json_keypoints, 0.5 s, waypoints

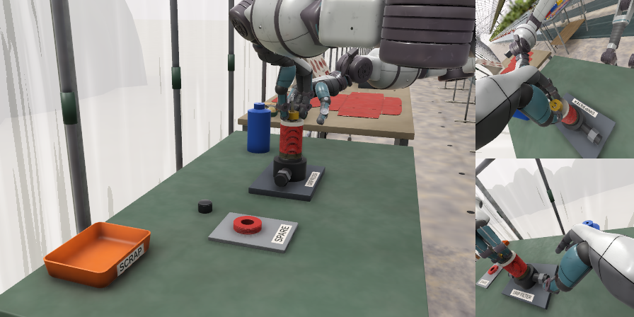R 761 -110 895, 0 78 -62, 100 -1 0, 51, tips 22 9 153, 22 107 155, 8 55 93. L 762 56 947, 0 0 -100, 48 88 0, 29, tips 21 -33 154, 34 -82 155, 9 -81 155. Base. Camera 556 1124 1171, 29 -91 -31, -95 -31 1
{"right": {"points": [760.4, -204.1, 969.8, 725.4, -110.0, 895.1, 796.6, -110.4, 895.1], "thumb": [21.8, 9.2, 153.4], "index": [21.7, 107.0, 154.7], "middle": [8.3, 54.5, 92.9]}, "left": {"points": [761.9, 56.5, 1067.2, 773.7, 77.6, 947.2, 750.1, 34.9, 947.2], "thumb": [21.3, -32.6, 153.9], "index": [33.6, -82.3, 155.4], "middle": [8.6, -81.3, 154.9]}, "base": [0.0, 0.0, 0.000]}

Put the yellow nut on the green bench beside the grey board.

{"right": {"points": [759.9, -203.3, 971.8, 724.1, -110.0, 896.4, 795.7, -109.9, 896.5], "thumb": [21.7, 9.1, 153.4], "index": [21.9, 107.5, 154.6], "middle": [8.3, 54.5, 93.2]}, "left": {"points": [761.6, 56.0, 1067.1, 768.2, 69.5, 947.1, 753.8, 44.0, 947.0], "thumb": [24.1, -63.6, 143.6], "index": [32.0, -65.5, 151.1], "middle": [8.6, -67.5, 149.6]}, "base": [-0.2, 0.0, 0.000]}
